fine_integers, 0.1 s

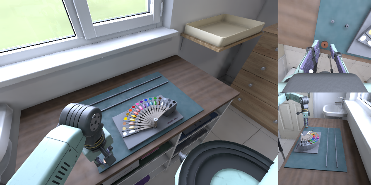R 493 111 50, 0 0 -100, 18 -98 0, 33. Base. Camera 273 91 546, 60 -38 -70, -57 -82 -3
49316,11100,5012,-31252,-2915,-20,3268,0,0,0

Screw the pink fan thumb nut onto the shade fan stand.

49313,11046,4715,-31249,-2912,-22,3268,-4,-5,0
